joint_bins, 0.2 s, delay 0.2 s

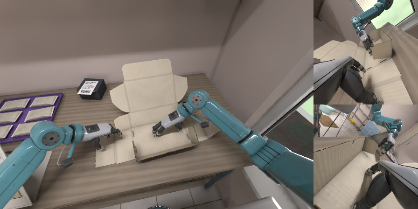R joints 34 29 -33 95 70 -79 -60, 447 -129 15, 6 4 -100, -3 100 3, 96, tips 15 -14 122, 21 105 124, 4 105 125. L joints 27 38 -33 113 63 -62 -26, 435 122 50, 8 -15 -99, -43 89 -17, 49, tips 15 -3 124, 15 -91 126, 6 -44 74. Torso joints 302. Base. Head -11 48. Camera 145 -15 556, 66 -13 -74, -20 -98 0

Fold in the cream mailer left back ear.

128 128 128 128 128 128 128 235 128 128 128 128 128 128 128 128 128 143 115 125 96 128 133 117 133 128 128 128 128 128 128 128 128 128 128 128 128 128 128 128
